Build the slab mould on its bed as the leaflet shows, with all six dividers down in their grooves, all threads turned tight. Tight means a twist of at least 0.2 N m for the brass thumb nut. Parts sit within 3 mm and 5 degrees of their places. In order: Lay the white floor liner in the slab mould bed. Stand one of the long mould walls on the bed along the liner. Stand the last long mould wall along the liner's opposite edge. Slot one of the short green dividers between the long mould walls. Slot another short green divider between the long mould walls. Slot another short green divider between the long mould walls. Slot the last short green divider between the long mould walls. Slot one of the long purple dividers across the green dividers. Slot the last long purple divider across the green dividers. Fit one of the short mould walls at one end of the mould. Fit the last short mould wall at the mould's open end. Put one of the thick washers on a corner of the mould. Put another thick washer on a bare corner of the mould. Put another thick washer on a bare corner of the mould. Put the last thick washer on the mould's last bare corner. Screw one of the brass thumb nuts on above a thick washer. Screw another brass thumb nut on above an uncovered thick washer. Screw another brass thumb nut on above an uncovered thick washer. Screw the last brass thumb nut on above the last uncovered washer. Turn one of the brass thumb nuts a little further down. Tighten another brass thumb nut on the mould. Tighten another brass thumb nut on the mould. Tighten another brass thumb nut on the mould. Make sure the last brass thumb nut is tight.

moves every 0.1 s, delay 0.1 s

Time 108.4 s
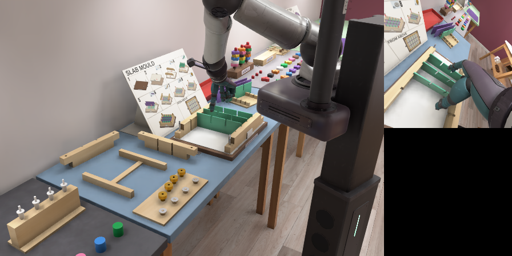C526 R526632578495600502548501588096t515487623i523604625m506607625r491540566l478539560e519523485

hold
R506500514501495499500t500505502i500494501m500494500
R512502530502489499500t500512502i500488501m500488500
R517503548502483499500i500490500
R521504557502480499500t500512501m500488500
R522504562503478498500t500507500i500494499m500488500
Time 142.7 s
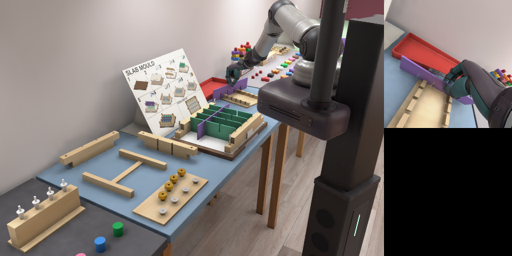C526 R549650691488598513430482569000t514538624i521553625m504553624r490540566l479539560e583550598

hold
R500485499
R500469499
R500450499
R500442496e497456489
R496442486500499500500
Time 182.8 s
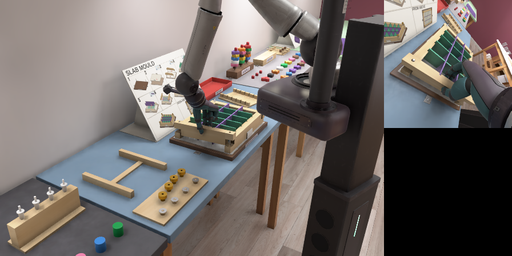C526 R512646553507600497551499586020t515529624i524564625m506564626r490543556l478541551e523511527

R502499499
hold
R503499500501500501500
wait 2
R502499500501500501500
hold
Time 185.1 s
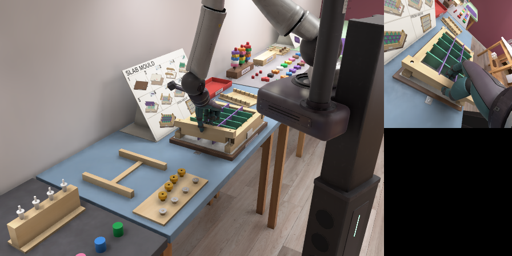C526 R512644553498600502551499586020t515530624i524564626m506564626r490543556l478541551e525508522

hold
R502498499503500502500
R503498498505500504500
R503502498505500504500
R503506499t499512496i499494498
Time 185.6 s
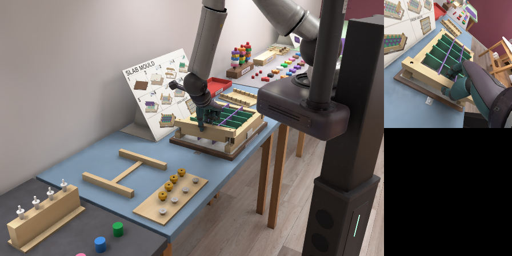C526 R512644553494600507551497586020t516530624i524564626m506564626r490543556l478541551e524508519

R502507499
R502503500501500500500
hold
hold
hold
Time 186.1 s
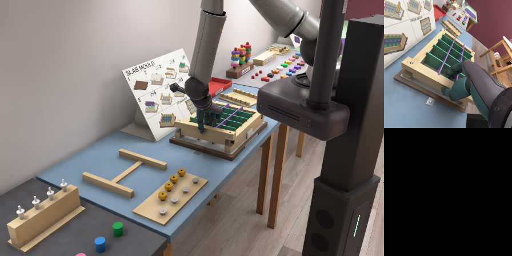C526 R512646553493599508551496586020t515529624i523564625m506564626r490543556l478541551e523510518

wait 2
R502500501
R501500501500499501500
hold
R502499499501500501500
R503499499501500501500
R503500499501500501500
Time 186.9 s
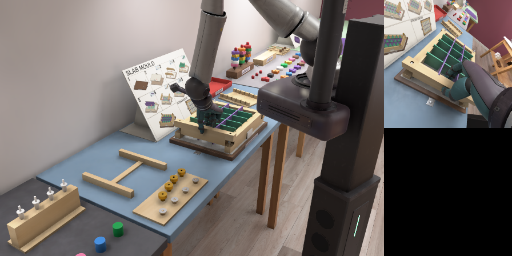C526 R512646553493599509551496586020t515529624i523564625m506564626r490543556l478541551e522511517

R502500499501500501500
R502500499501500501500
R502500499501500501500
R501500499501500501500
hold
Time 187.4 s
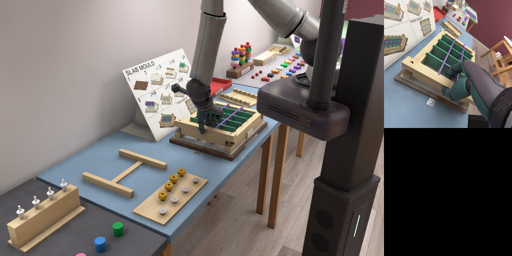C526 R512647553491599510551496586020t515529624i523564625m506564626r490543556l478541551e522511516

hold
hold
R502505500
R502510500
R501512500
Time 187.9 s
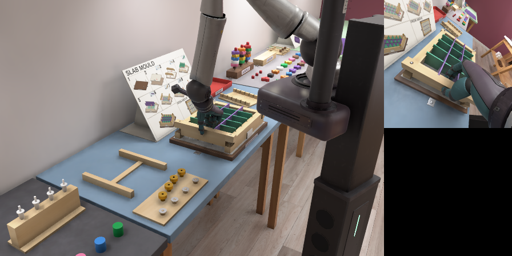C526 R512648553491599510551496586020t515529624i523564625m506564626r490543556l478541551e521513516

R501510500
R501506500
hold
R501500500500500500500
hold
hold
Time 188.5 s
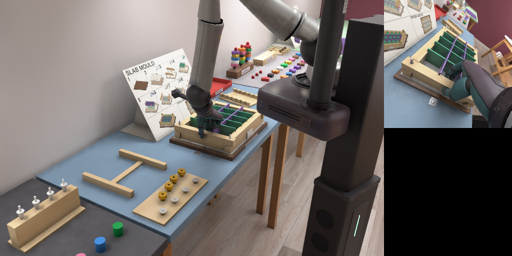C526 R512651553491599510551496586020t515529624i523564625m506564625r490543556l478541551e519515516

Rt499509498i500496499m500494498
Rt500503499i500499499m500498499
Rt500499500i500501500m500501500
Rt500497500i500503500m500503500
Rt500495500i500505500m500505500
Rt500496500
Rt500498500m500504500r500499502l500499502
Rr500497503l500499504
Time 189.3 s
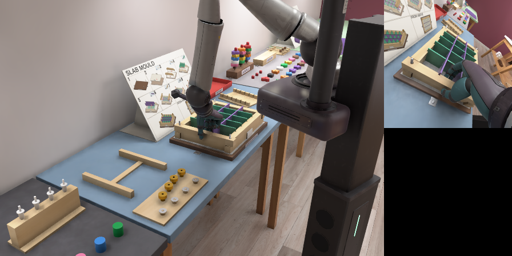C526 R512651553491599510551496586030t514524624i523569625m506569625r490543556l478541551e519516516

Rt501500500r500498506l500499503
Rr500499504l501499505
hold
Rr500500502l501499504
R502497499t500499501r500500502
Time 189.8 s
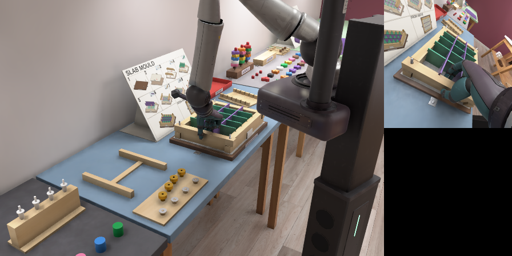C526 R512651553491599510551496586031t515524624i523570625m506570625r490540562l478540557e519516516

R502484499r500500502
R501469499r500500502l500500501
R501460500r500500502e525466502
R502461500r500500502
R502474500
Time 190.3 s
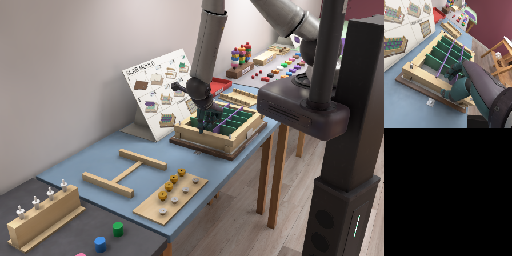C526 R512641553491599510551496586032t515523625i523570625m506570625r490540565l478539559e526505516

R501487500
hold
R501499500
hold
Ri500501501
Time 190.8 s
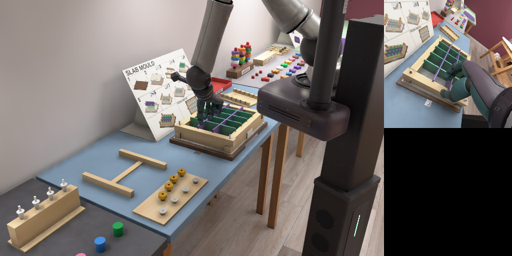C526 R512636553491599510551496586032t515523625i523570625m506570625r490540566l478539560e529502517

Rt500496501i500506502m499496498
Rt500486501i498517502m499483486
Rt500474500i496527500m499476470
Rt500471498i495529497m500478456
Rt500477497i494520496
Ri495509497
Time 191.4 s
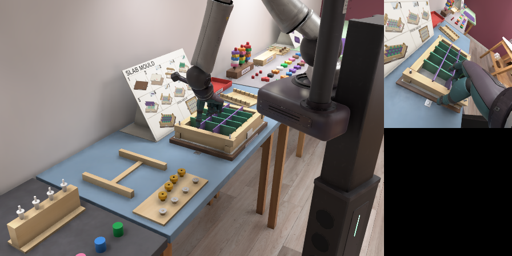C526 R512636553491599510551496586066t515492624i518603625m506543582r490540566l478539560e529503517

Rm501499494
Rm500501496
hold
Rm500501498
hold
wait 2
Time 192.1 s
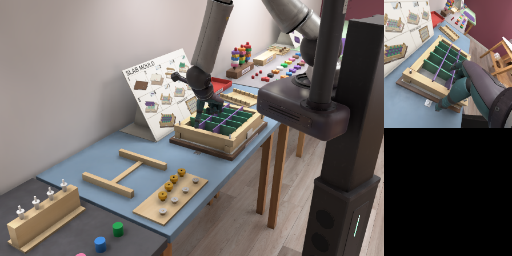C526 R512636553491599510551496586072t515488623i515605623m506544574r490540566l478539560e529503517

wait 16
R499503488499495499500t500503501i500494502
R497506474499490499500t500512501i500482497
R496511459498485498500t500511501
R495513450498482498500t500512500i500487492
R494515446498480497500t500509496i501488485
R493515444498479497500t500511490i501488487e493511466
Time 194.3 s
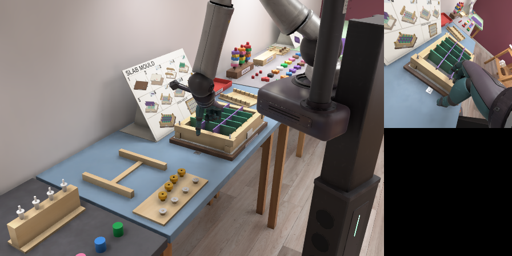C526 R510640539492599507534496594049t515501624i515585619m506544574r490540566l478539560e526505508

R493515444498479497500t501513483i501490491e494512465
R493515443498478497500t501510486i500498498
R493515443498479497500t501511491i501496500
R493516444498479497500t499500501i500498500
R493517444498479497500t500502500i501494499m500500498r500500499l501500499
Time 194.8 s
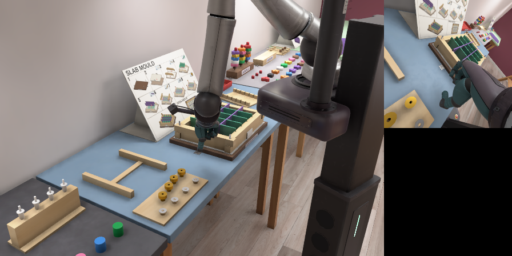C526 R507648511497600502498498600024t516519607i517572608m506544574r490540566l478539560e524511493

R493518447499480497500t500503499i500498500m500500499r500500501l501500500
R495519458499484498500t500501497m500500501r500500501
R497519471499489499500t501504498m500500501r500500501e496519478
R499514485t500501499i500498499r500500499
Rt501503500i500501500r500500499
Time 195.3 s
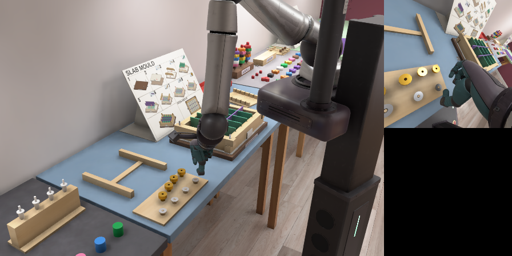C526 R505656493500600500476500597020t517522606i517570607m506544574r490540566l479539560e522519483

Ri500501500
R501499501500500500500
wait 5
R500500501
hold
hold
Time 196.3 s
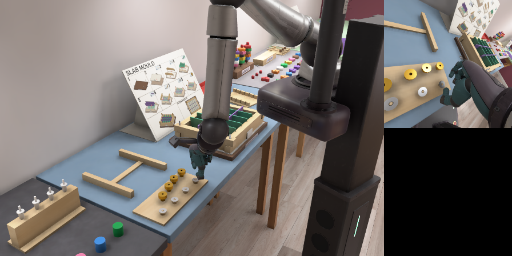C526 R505657493500600500476500597019t517523606i517571607m506544574r490540566l479539560e522519483

hold
R501507500
R500514500
R500519501499499499500
R500518501
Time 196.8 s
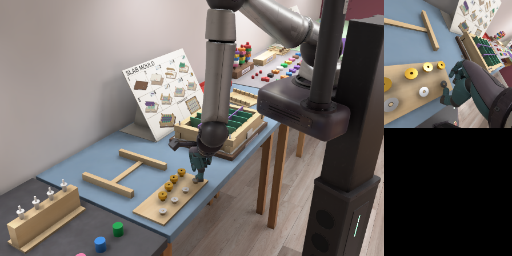C526 R504662493501600500475500597019t517523606i517571607m506544574r490540566l479539560e521523482

R501512501500500500500
hold
hold
hold
Rt500505500i500495500
hold
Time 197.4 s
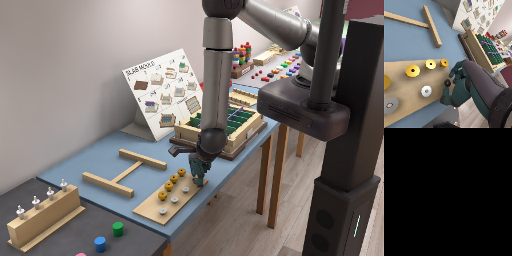C526 R504664494500600500476500597018t517524606i517570607m506544574r490540566l479539560e519526481

hold
Ri500495500
Rt500501500i500495500
Rt500501500
Rt500503500i500495500
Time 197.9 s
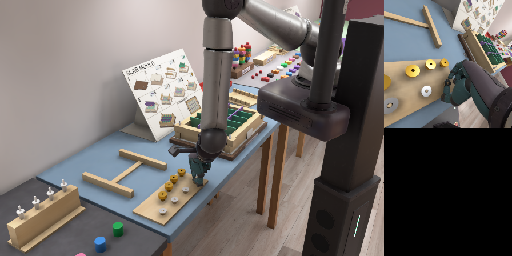C526 R504664493500600500476500597009t517529606i518562608m506543574r490540566l479539560e519526481

Rt500504500i500495500
Rt500500499i500499500
Rt501502498i501497498m500500499r500500499l500500499
R501499500t501503498i501496497m500500497r500500497l500500497
R501494500t501505499
